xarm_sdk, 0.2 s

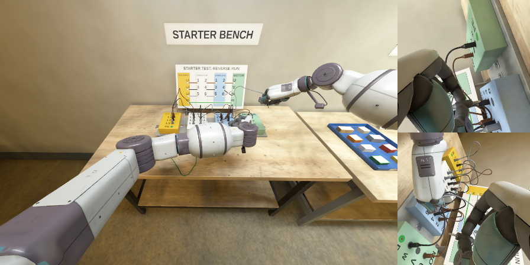R 805 -365 257, 61 -2 -79, 11 99 5, 0, tips 26 44 133, 27 69 136, 9 56 79. L 818 -211 127, 79 46 -40, -52 85 -6, 0, tips 25 -44 132, 27 -70 135, 9 -56 78. Base. Head 0 43. Camera 179 0 623, 73 0 -68, 0 -100 0
right.set_servo_cartesian([805.0, -365.3, 257.2, 176.1, 37.6, 171.6])
right.set_gripper_position(0)
right.move_thumb(25.5, 43.9, 133.3)
right.move_index(27.2, 69.1, 135.7)
right.move_middle(8.8, 56.3, 78.6)
left.set_servo_cartesian([817.6, -210.7, 127.3, -171.4, 66.2, -140.6])
left.set_gripper_position(0)
left.move_thumb(24.5, -43.7, 132.5)
left.move_index(27.2, -69.8, 135.1)
left.move_middle(8.6, -56.2, 78.3)
base.move(0.0, 0.0, 0.0)
head.move(-0.1, 43.0)

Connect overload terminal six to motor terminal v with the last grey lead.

right.set_servo_cartesian([820.6, -371.3, 224.6, 174.9, 43.6, 170.8])
right.move_thumb(26.3, 55.0, 128.3)
right.move_index(29.7, 56.8, 128.4)
right.move_middle(8.8, 56.4, 78.6)
left.set_servo_cartesian([838.8, -206.4, 135.3, -169.8, 66.5, -138.9])
left.move_thumb(26.5, -55.0, 127.4)
left.move_index(29.0, -59.4, 129.7)
left.move_middle(8.7, -56.3, 78.2)
base.move(-0.1, 0.2, 0.0)
head.move(0.0, 43.0)
